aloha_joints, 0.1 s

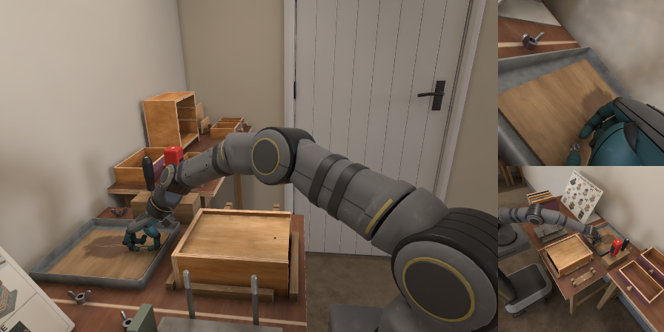R joints 43 69 15 50 20 37 -60, 601 -301 13, 0 0 -100, 100 9 0, 11, tips 14 23 90, 14 56 92, 5 37 62. Torso joints 529. Base. Camera 235 296 479, 14 -92 -36, -99 -14 -4
[0.758, 1.196, 0.263, 0.881, 0.354, 0.643, -1.046, 0.13, 0.014, 0.023, 0.090, 0.014, 0.056, 0.092, 0.005, 0.037, 0.062, 0.529, 0.000, 0.000, 0.000]

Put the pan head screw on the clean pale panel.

[0.759, 1.197, 0.263, 0.882, 0.354, 0.642, -1.047, 0.12, 0.014, 0.025, 0.090, 0.014, 0.053, 0.092, 0.005, 0.037, 0.062, 0.529, 0.000, 0.000, 0.000]
